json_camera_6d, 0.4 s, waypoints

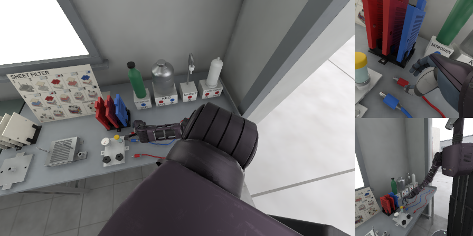R -246 72 772, -40 47 79, -21 -88 42, 31, tips 13 17 104, 20 61 105, 5 61 105, -8 34 56, -18 33 50. Base. Head -61 59. Camera 1560, 0 -52 -85
{"arm": {"position": [-0.246, 0.072, 0.772], "rotation": [-0.893, -0.001, -0.450, -0.210, -0.883, 0.419], "gripper": 0.031, "thumb": [0.013, 0.017, 0.104], "index": [0.020, 0.061, 0.105], "middle": [0.005, 0.061, 0.105], "ring": [-0.008, 0.034, 0.056], "little": [-0.018, 0.033, 0.050]}, "base": [0.000, 0.000, 0.000], "head": [-1.057, 1.022]}

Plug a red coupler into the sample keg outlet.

{"arm": {"position": [-0.252, 0.090, 0.798], "rotation": [-0.893, -0.001, -0.450, -0.210, -0.883, 0.419], "gripper": 0.031, "thumb": [0.013, 0.017, 0.105], "index": [0.020, 0.061, 0.105], "middle": [0.005, 0.061, 0.105], "ring": [-0.008, 0.034, 0.056], "little": [-0.018, 0.033, 0.049]}, "base": [0.000, 0.000, 0.000], "head": [-1.055, 1.021]}
